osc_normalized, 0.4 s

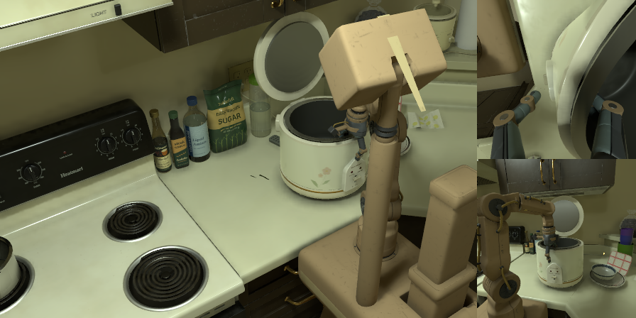R 286 -97 192, 11 0 -99, 99 -7 11, 46, tips 0 -30 122, 10 30 121, -10 31 121. Camera -679 805 1133, 71 -38 -59, -52 -85 -7

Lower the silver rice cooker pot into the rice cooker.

[0.026, -0.001, -0.115, -0.006, -0.003, 0.006, 0.09, 0.000, 0.000, 0.000, 0.000, 0.008, 0.007, 0.000, 0.007, 0.004]
